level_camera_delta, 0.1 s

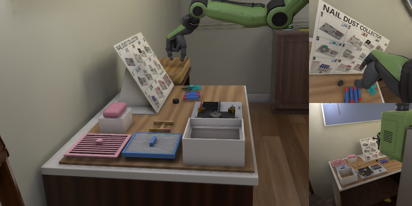R 74 262 1434, 0 100 1, -73 0 68, 23, tips 15 20 124, 15 73 125, 6 44 74, -10 40 66. Base. Camera 1238, -2 30 95, 100 6 0

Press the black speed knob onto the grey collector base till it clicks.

R499526499500500500501t500500500i500500500m500500500r500500500 B500500500
